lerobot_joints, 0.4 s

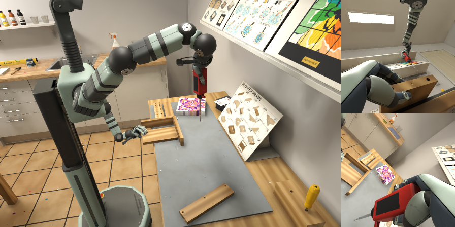R joints 147 35 25 52 57 -87 -129, 510 -352 473, 3 8 -100, 34 94 9, 31, tips -9 17 100, 19 56 104, 5 65 105, -14 61 101. L joints 9 15 97 52 -77 -66 -102, 312 -14 23, 43 -90 -6, -9 3 -100, 14, tips 12 -23 105, 16 -49 105, 3 -50 105, -10 -51 102. Torso joints 833. Base. Camera 154 -1069 816, 26 81 -53, 94 -35 -7
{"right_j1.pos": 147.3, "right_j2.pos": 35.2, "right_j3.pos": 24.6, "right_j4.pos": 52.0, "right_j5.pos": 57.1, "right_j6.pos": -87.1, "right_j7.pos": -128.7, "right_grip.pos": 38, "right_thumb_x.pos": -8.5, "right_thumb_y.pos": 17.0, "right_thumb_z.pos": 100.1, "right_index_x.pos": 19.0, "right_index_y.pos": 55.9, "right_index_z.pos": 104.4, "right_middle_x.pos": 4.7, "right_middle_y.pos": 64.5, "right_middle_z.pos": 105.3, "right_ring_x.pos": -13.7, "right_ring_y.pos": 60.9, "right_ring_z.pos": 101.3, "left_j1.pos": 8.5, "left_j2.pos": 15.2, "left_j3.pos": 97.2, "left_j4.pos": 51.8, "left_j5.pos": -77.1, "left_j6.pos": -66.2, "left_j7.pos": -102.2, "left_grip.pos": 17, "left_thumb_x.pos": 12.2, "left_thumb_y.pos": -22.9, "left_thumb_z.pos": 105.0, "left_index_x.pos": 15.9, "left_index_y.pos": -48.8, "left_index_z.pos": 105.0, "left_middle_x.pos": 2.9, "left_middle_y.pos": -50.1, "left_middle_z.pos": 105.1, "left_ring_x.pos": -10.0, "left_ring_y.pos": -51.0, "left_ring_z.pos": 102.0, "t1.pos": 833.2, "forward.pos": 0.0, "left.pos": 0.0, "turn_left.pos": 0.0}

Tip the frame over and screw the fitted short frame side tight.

{"right_j1.pos": 147.6, "right_j2.pos": 35.2, "right_j3.pos": 24.6, "right_j4.pos": 52.1, "right_j5.pos": 57.2, "right_j6.pos": -87.1, "right_j7.pos": -128.7, "right_grip.pos": 20, "right_thumb_x.pos": 13.8, "right_thumb_y.pos": 64.6, "right_thumb_z.pos": 77.6, "right_index_x.pos": 16.8, "right_index_y.pos": 31.5, "right_index_z.pos": 93.2, "right_middle_x.pos": 4.1, "right_middle_y.pos": 42.9, "right_middle_z.pos": 96.8, "right_ring_x.pos": -11.3, "right_ring_y.pos": 52.7, "right_ring_z.pos": 99.3, "left_j1.pos": 8.5, "left_j2.pos": 15.3, "left_j3.pos": 97.1, "left_j4.pos": 51.9, "left_j5.pos": -77.2, "left_j6.pos": -66.0, "left_j7.pos": -102.1, "left_grip.pos": 22, "left_thumb_x.pos": 12.1, "left_thumb_y.pos": -21.0, "left_thumb_z.pos": 104.1, "left_index_x.pos": 16.1, "left_index_y.pos": -52.6, "left_index_z.pos": 105.0, "left_middle_x.pos": 2.8, "left_middle_y.pos": -53.7, "left_middle_z.pos": 105.0, "left_ring_x.pos": -10.2, "left_ring_y.pos": -54.8, "left_ring_z.pos": 101.9, "t1.pos": 833.4, "forward.pos": 0.0, "left.pos": -0.1, "turn_left.pos": 0.0}
